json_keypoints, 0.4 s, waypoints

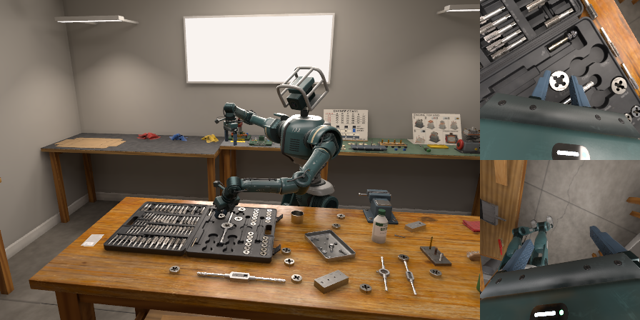R 301 -368 241, 0 1 -100, 0 -100 -1, 110. L 614 169 45, 8 -52 -85, -99 -16 0, 37. Base. Camera 1200 1518 756, -43 -85 -29, -89 46 -1
{"right": {"points": [300.8, -368.8, 360.7, 300.8, -302.9, 241.1, 300.8, -432.9, 240.2]}, "left": {"points": [603.5, 231.1, 147.1, 585.5, 164.4, 44.9, 641.6, 173.3, 45.0]}, "base": [0.0, 0.0, 0.000]}

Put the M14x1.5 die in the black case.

{"right": {"points": [300.9, -368.7, 360.6, 300.9, -302.8, 241.1, 300.9, -432.8, 240.2]}, "left": {"points": [603.6, 230.8, 145.7, 578.1, 163.1, 43.5, 649.0, 174.2, 43.6]}, "base": [0.1, 0.0, 0.000]}
